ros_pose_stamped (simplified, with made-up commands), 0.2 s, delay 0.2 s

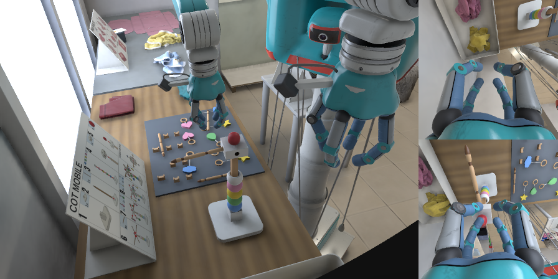R 531 -67 364, -2 2 -100, -100 -5 2, 29, tips 0 -21 123, 21 0 123, 0 21 123, -21 0 123. L 605 257 495, 0 0 -100, 0 -100 0, 30, tips 0 22 123, 22 0 123, 0 -22 123, -22 0 123. Base. Camera 946 348 771, -55 -56 -62, -68 73 -6
right_pose: {position: {x: 0.5312, y: -0.0671, z: 0.3638}, orientation: {x: 0.725, y: -0.688, z: -0.016, w: 0.001}}
right_gripper: {position: 0.0291}
right_thumb: {thumb_x: 0.0000, thumb_y: -0.0211, thumb_z: 0.1228}
right_index: {index_x: 0.0212, index_y: 0.0000, index_z: 0.1231}
right_middle: {middle_x: 0.0000, middle_y: 0.0213, middle_z: 0.1231}
right_ring: {ring_x: -0.0213, ring_y: 0.0000, ring_z: 0.1229}
left_pose: {position: {x: 0.6046, y: 0.2571, z: 0.4946}, orientation: {x: 1.000, y: 0.000, z: -0.001, w: 0.000}}
left_gripper: {position: 0.0301}
left_thumb: {thumb_x: 0.0000, thumb_y: 0.0219, thumb_z: 0.1234}
left_index: {index_x: 0.0218, index_y: 0.0000, index_z: 0.1228}
left_middle: {middle_x: 0.0000, middle_y: -0.0215, middle_z: 0.1230}
left_ring: {ring_x: -0.0218, ring_y: 0.0000, ring_z: 0.1228}
base: {forward: 0.0000, left: 0.0000, turn_left: 0.000}

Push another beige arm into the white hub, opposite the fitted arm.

right_pose: {position: {x: 0.4488, y: -0.1314, z: 0.3670}, orientation: {x: 0.545, y: -0.839, z: -0.009, w: 0.006}}
right_gripper: {position: 0.0289}
right_thumb: {thumb_x: 0.0000, thumb_y: -0.0212, thumb_z: 0.1228}
right_index: {index_x: 0.0214, index_y: 0.0000, index_z: 0.1231}
right_middle: {middle_x: 0.0000, middle_y: 0.0208, middle_z: 0.1234}
right_ring: {ring_x: -0.0208, ring_y: 0.0000, ring_z: 0.1232}
left_pose: {position: {x: 0.6043, y: 0.2562, z: 0.4949}, orientation: {x: 1.000, y: 0.000, z: -0.001, w: 0.000}}
left_gripper: {position: 0.0302}
left_index: {index_x: 0.0221, index_y: 0.0000, index_z: 0.1228}
left_middle: {middle_x: 0.0000, middle_y: -0.0220, middle_z: 0.1227}
left_ring: {ring_x: -0.0220, ring_y: 0.0000, ring_z: 0.1228}
